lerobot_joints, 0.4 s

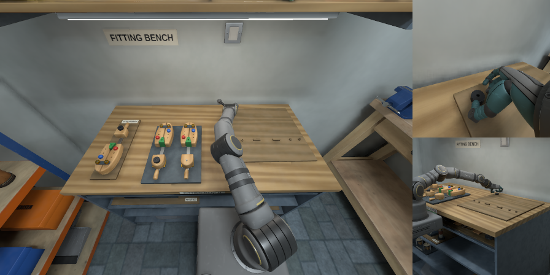R joints -27 73 -52 54 41 18 59, 768 9 28, 53 27 -80, 57 -81 11, 26, tips 13 13 90, 13 66 91, 6 37 62. Torso joints 475. Base. Head 0 49. Camera 18 159 624, 65 0 -76, 0 -100 0
{"j1.pos": -26.6, "j2.pos": 73.0, "j3.pos": -52.2, "j4.pos": 53.6, "j5.pos": 41.0, "j6.pos": 18.4, "j7.pos": 59.1, "grip.pos": 32, "thumb_x.pos": 12.9, "thumb_y.pos": 12.6, "thumb_z.pos": 90.5, "index_x.pos": 13.2, "index_y.pos": 66.2, "index_z.pos": 91.4, "middle_x.pos": 5.6, "middle_y.pos": 36.6, "middle_z.pos": 61.8, "t1.pos": 475.1, "forward.pos": 0.0, "left.pos": 0.0, "turn_left.pos": 0.0, "pan.pos": 0.1, "tilt.pos": 49.4}

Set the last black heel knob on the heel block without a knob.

{"j1.pos": -25.9, "j2.pos": 75.7, "j3.pos": -52.4, "j4.pos": 51.5, "j5.pos": 41.2, "j6.pos": 17.7, "j7.pos": 60.7, "grip.pos": 33, "thumb_x.pos": 12.7, "thumb_y.pos": 12.5, "thumb_z.pos": 90.4, "index_x.pos": 12.7, "index_y.pos": 66.2, "index_z.pos": 91.4, "middle_x.pos": 5.6, "middle_y.pos": 36.7, "middle_z.pos": 61.6, "t1.pos": 475.1, "forward.pos": 0.0, "left.pos": 0.0, "turn_left.pos": 0.0, "pan.pos": 0.0, "tilt.pos": 49.4}
